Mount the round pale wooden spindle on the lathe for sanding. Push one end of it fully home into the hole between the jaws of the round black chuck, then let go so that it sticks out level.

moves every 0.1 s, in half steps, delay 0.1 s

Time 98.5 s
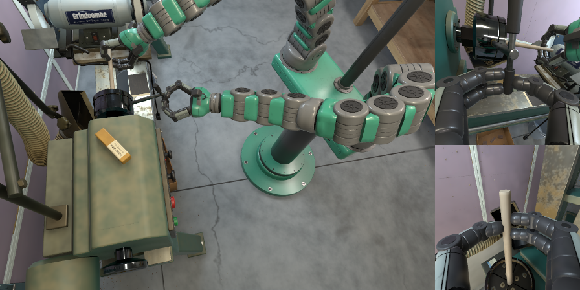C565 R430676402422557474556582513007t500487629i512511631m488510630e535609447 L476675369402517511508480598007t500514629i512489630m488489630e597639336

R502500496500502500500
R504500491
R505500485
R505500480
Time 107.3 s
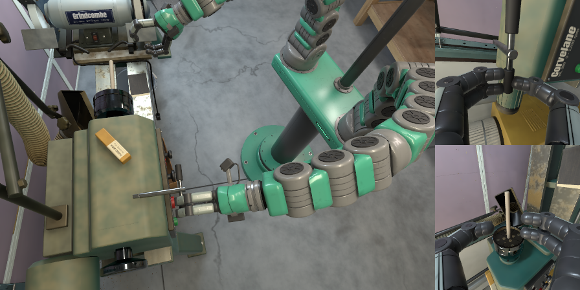C565 R457657404422557475556582512035t500473630i512525631m488525631e562593452 L492642277408539491537592515007t500514629i512489631m488489630e608619317

L464506462492498503500e440522512
L465504460492498503500e440520506
L461512465493498501500e441526500
L459510469492498503500e445528495
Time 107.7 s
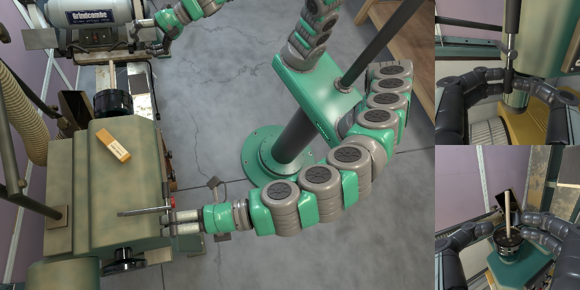C565 R457657404422557475556582512035t500473630i512525631m488525631e562593452 L485644269408537489536593511007t500514629i512489631m488489630e595625318

L458516470e450530489
L464518477497500503500e463522485
L471518487e473520488
L483518494
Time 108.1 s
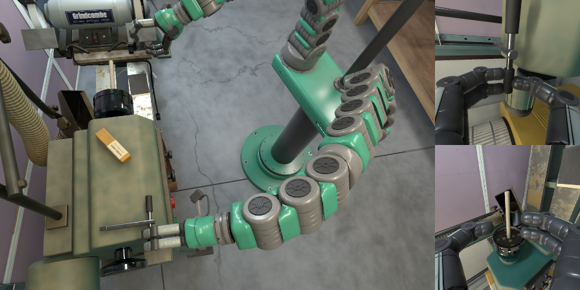C565 R457657404422557475556582512035t500473630i512525631m488525631e562593452 L477647263407535487534594508007t500514629i512489631m488489630e586630316

L495516498
L500508500
R499500502
L500500500
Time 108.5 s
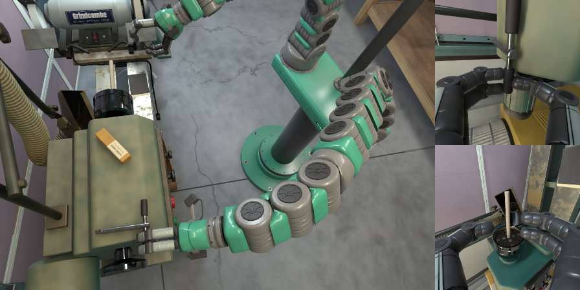C565 R457657404422557475556582512035t500473630i512525631m488525631e562593452 L476650263407535487534594507007t500514629i512489631m488489630e585631316

R500500500
Lt500489493i500509495m500507496
Lt500496498i500503499m500503499
Lt500501500i500499500m500500501
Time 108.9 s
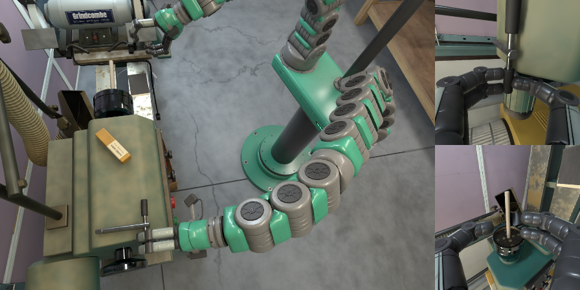C565 R457657404422557475556582512035t500473630i512525631m488525631e562593452 L476650263407535487534594507008t500514629i512489631m488489630e586631316

Lt500501500i500499500m500499500
Lt500501499i500498499m500498499
Lt500502499i500498499m500498499
Lt500505500i500494500m500495500
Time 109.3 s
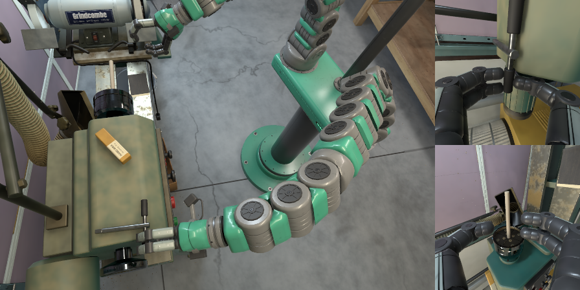C565 R457657404422557475556582512035t500473630i512525631m488525631e562593452 L476650263407535487534594507012t500516629i512487631m488487630e586631316

Lt500506500i500494500m500494500
Lt500503500
hold
Lt500499500
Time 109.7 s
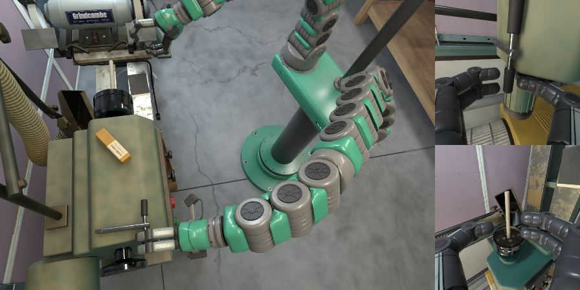C565 R457657404422557475556582512035t500473630i512525631m488525631e562593452 L476650263407535487534594508022t500521629i512482630m488482630e586631316

hold
hold
L511498500
L523496502
L535492505
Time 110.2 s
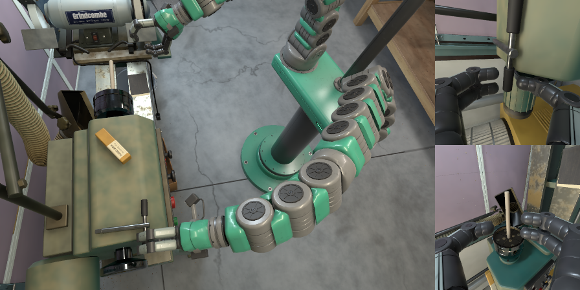C565 R457657404422557475556582512035t500473630i512525631m488525631e561593452 L478650262407534487534594508022t500520629i512481630m488481630e589630315

L538490508503500499500
L532482508508498501500
L519486506514496502500
L512484503523492504500
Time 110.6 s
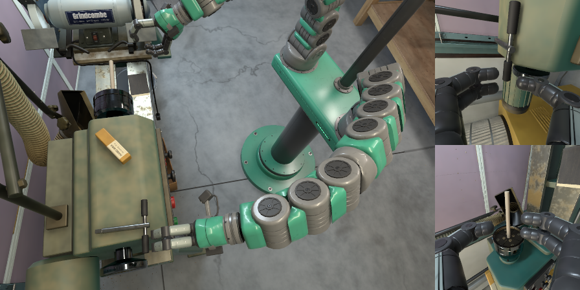C565 R457657404422557475556582512035t500473630i512525631m488525631e561593452 L484647264407534487532594513022t500520629i512481630m488481630e598624314

L508488506531490505500
L501490512534490507500
L501490513536488507500
L498488514536488507500
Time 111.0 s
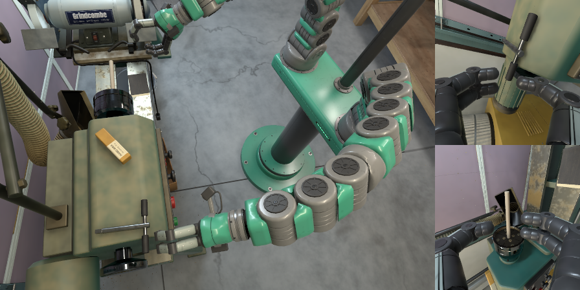C565 R457657404422557475556582512035t500473630i512525631m488525631e562593452 L485645266406533487526589537022t500520629i512481630m488481630e600622314

L496486514536488507500
L493488515533488508500
L492490514533488508500
L491492516536490507500
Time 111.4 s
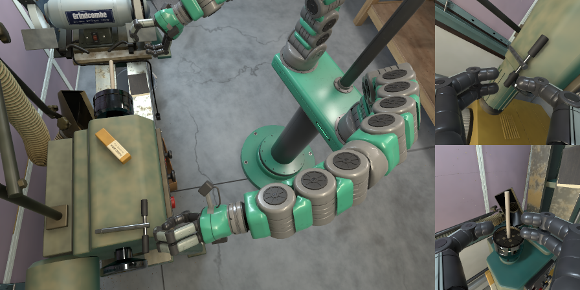C565 R457657404422557475556582512035t500473630i512525631m488525631e562593452 L484642269406531487517578560022t500520629i512481630m488481630e601619314

L486492516536490507500
L484492517534488507500
L484492517534488507500
L483492514533488508500
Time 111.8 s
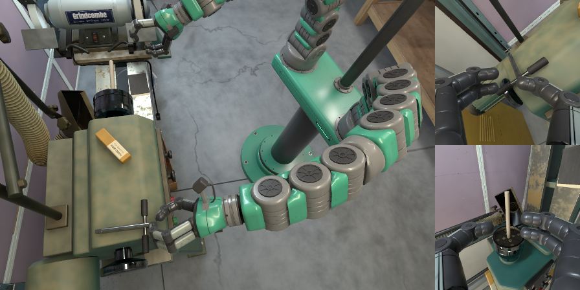C565 R457657404422557475556582512035t500473630i512525631m488525631e562593452 L481640273405530487508561579022t500520629i512481630m488481630e600618316

L481496513535488509500
L480498515536488507500
L480498515534488507500
L476498514534488507500
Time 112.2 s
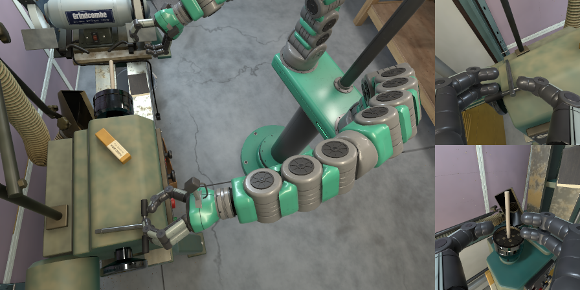C565 R457657404422557475556582512035t500473630i512525631m488525631e562593452 L477640275405528486497539592022t500520629i512481630m488481630e597617318

L475500513534488507500
L474502508536488507500
L475502506533488508500
L476504505530488507500
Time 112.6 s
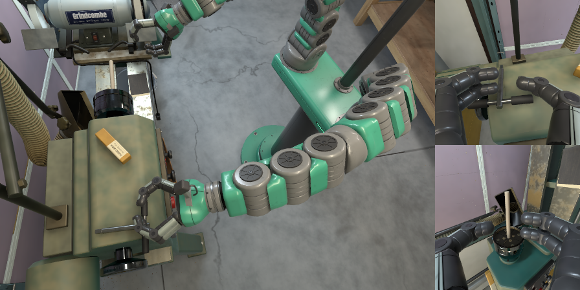C565 R457657404422557475556582512035t500473630i512525631m488525631e562593452 L471639277405527485488514598022t500520629i512481630m488481630e592618320

L479504504526490505500
L476506500518494504500
L473504501
L482502501
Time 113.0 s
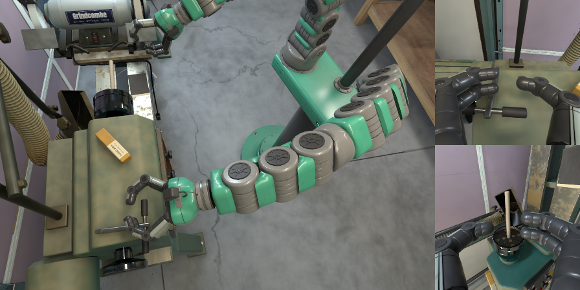C565 R457657404422557475556582512035t500473630i512525631m488525631e562593452 L466641278405527484483500599022t500520629i512481630m488481630e587620321

L494500499501498503500
hold
L500500500500500500500
hold
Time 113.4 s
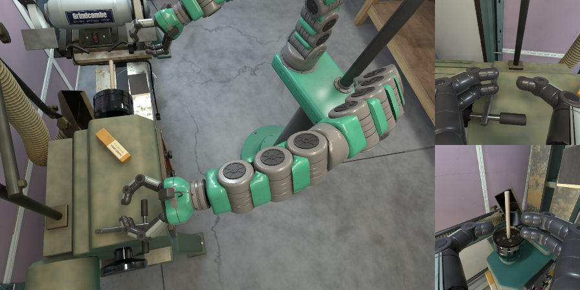C565 R457657404422557475556582512035t500473630i512525631m488525631e562593452 L465641278405526483483500598022t500520629i512481630m488481630e586620322

hold
L502512501500502500500
L501520503500504500500
L501522503500504500500
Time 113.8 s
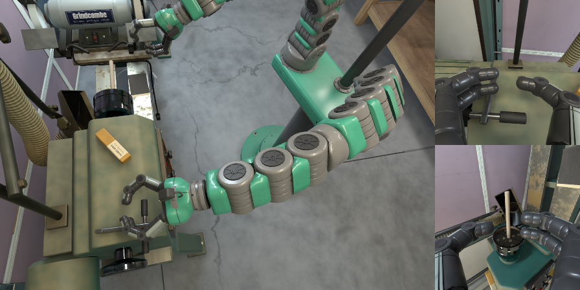C565 R457657404422557475556582512035t500473630i512525631m488525631e562593452 L466643278405526485484500599022t500520629i512481630m488481630e586622321

L499518502
L500516500
L499514502
L499510506
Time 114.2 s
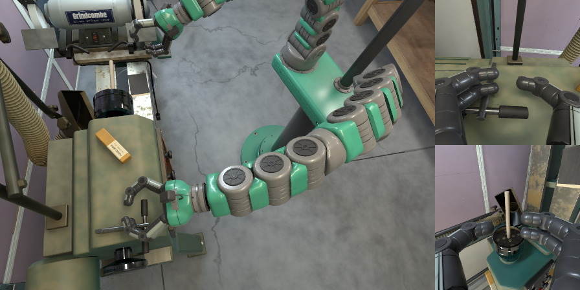C565 R457657404422557475556582512035t500473630i512525631m488525631e562593452 L466645278404526485485500599022t500520629i512481630m488481630e586623321

L497508512m500500501
L495508520
L491508529
L491508535m500504499
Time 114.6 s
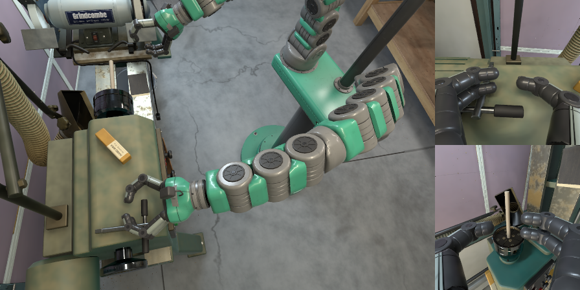C565 R457657404422557475556582512035t500473630i512525631m488525631e562593452 L465646282405526485485501599023t500520629i512481630m488478632e587622322

L490506537m500504499
L491504535m500504499
L493498534m500501500
R500500500 L495498531
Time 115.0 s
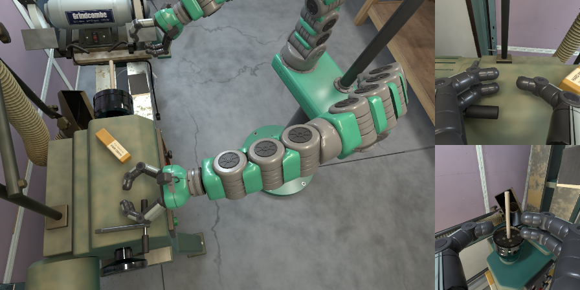C565 R457657404422557475556582512035t500473630i512525631m488525631e562593452 L463646288405526485485500599022t500520629i512481630m488482631e587621325

L495498526m500499500
L495492515
L499484506
L515474505
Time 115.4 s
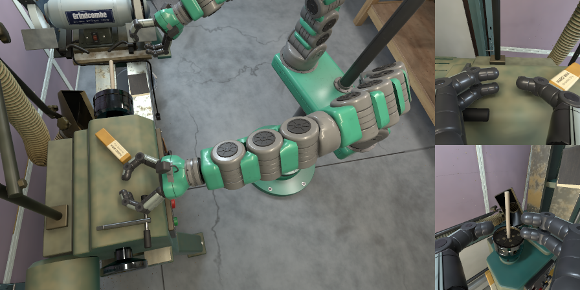C565 R457657404422557475556582512035t500473630i512525631m488525631e562593452 L462644292405526485485500599022t500520629i512481630m488481631e587618327

L534466507
L562462513
L587460517
L591472521
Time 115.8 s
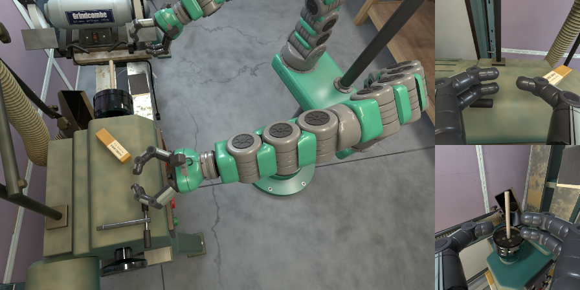C565 R457657404422557475556582512035t500473630i512525631m488525631e561593452 L477637295404525485484500599022t500520629i512481630m488481631e600610326

L584478518
L562488513
L546492510
L523496504
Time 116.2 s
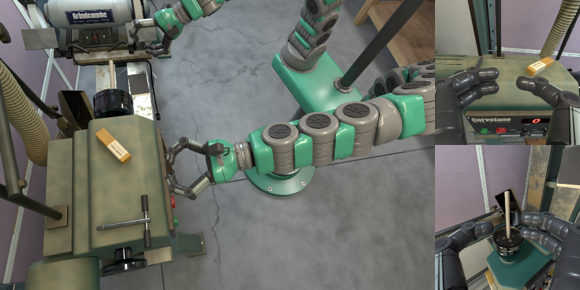C565 R457657404422557475556582512035t500473630i512525631m488525631e561593452 L488634297404525485484500599022t500520629i512481630m488481631e615605325

L508498501
hold
hold
L484504486
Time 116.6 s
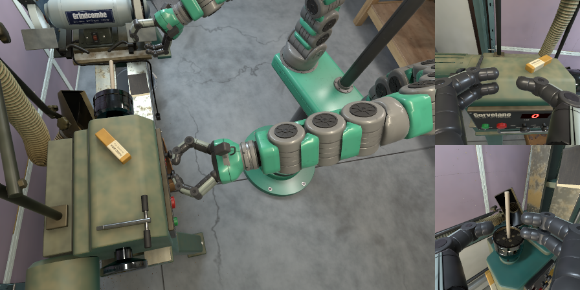C565 R457657404422557475556582512035t500473630i512525631m488525631e562593452 L489634297405526485485500599022t500520629i512481630m488481631e615604325

L466508469
L443516451
L427520437
L423524442499498502500
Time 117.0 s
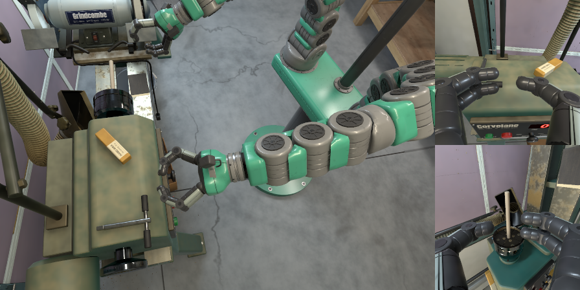C565 R457657404422557475556582512035t500473630i512525631m488525631e562593452 L479636289405527486486500599022t500520629i512481630m488481631e603609322

L430526451499496502500
L446520469
L461514480
L478508490
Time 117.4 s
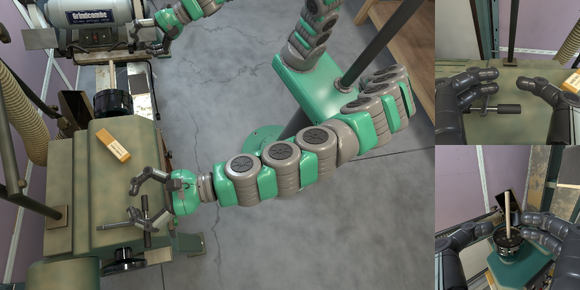C565 R457657404422557475556582512035t500473630i512525631m488525631e562593452 L467641281405527485485500599022t500520629i512481630m488481631e588618322

L493504497
L500500500499498502500
hold
hold
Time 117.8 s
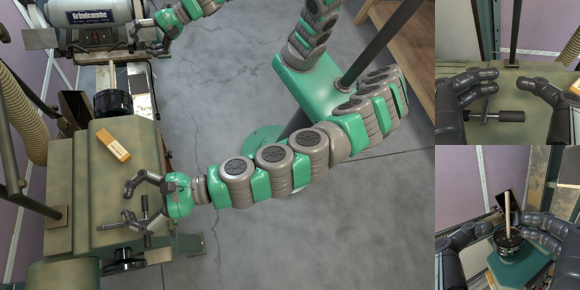C565 R457657404422557475556582512035t500473630i512525631m488525631e562593452 L466641281405526484484500599022t500520629i512481630m488481631e588619322

L500508500500498500500
L499516497500496500500
L499520497
L499518497
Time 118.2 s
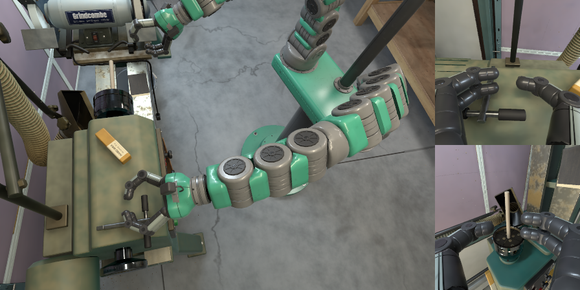C565 R457657404422557475556582512035t500473630i512525631m488525631e562593452 L466644281405526483482500598022t500520629i512481630m488481631e587620322

L501516498
L500514500
L499510502
L498510505
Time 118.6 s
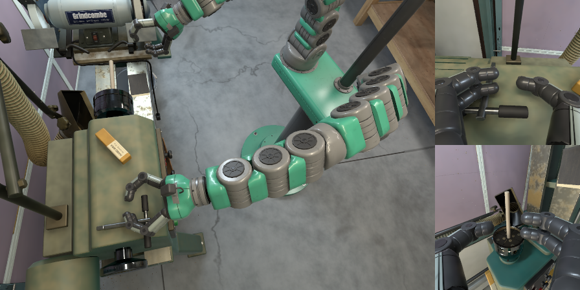C565 R457657404422557475556582512035t500473630i512525631m488525631e562593452 L466646281405526483482501598022t500520629i512481630m488481630e588621322

L497510512
L494508519
L492508527
L490508533m500504499
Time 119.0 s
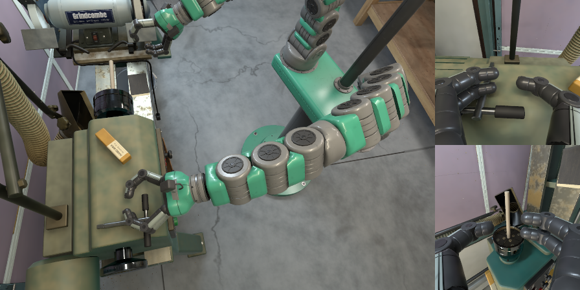C565 R457657404422557475556582512035t500473630i512525631m488525631e562593452 L465646283405526482482501598024t500520629i512481630m488478631e588620324

L487508534m500505499
L488508532
L488508532m500505499
L489508530
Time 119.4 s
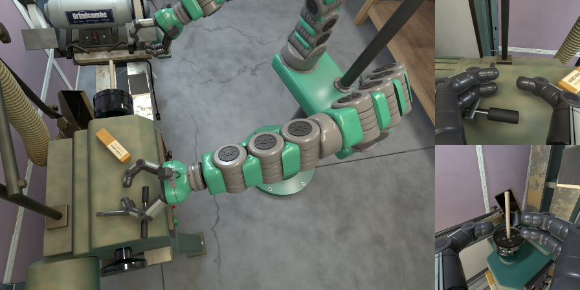C565 R457657404422557475556582512035t500473630i512525631m488525631e562593452 L463646290405526482482501598022t500520629i512481630m488480631e587619327

L493508521
hold
hold
hold
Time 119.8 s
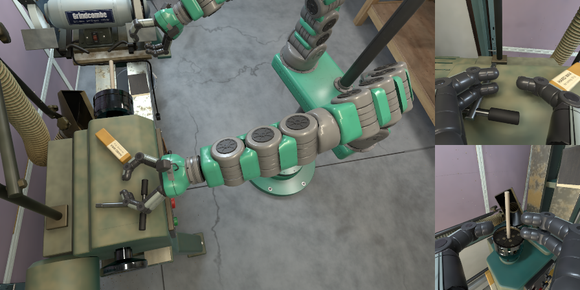C565 R457657404422557475556582512035t500473630i512525631m488525631e562593452 L463646292405526482482501598022t500520629i512481630m488481631e587618328

L497498501
L499486502
L509476504m500503500
L524468506m500500501
L549464509m500498500
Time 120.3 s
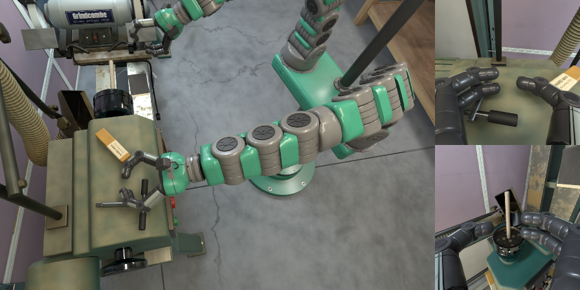C565 R457657404422557475556582512035t500473630i512525631m488525631e562593452 L464642292405526483482501598021t500520629i512481630m488484630e589614328

L569464513
L579466515m500498500
L579472515
L574476516
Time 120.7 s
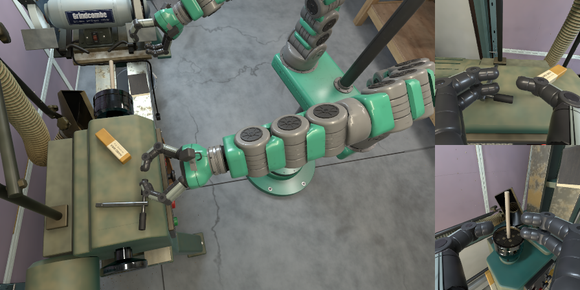C565 R457657404422557475556582512035t500473630i512525631m488525631e561593452 L478635295405525482482500598022t500520629i512481630m488481630e605606327

L566482514
L551486508
L535492505
L519496502
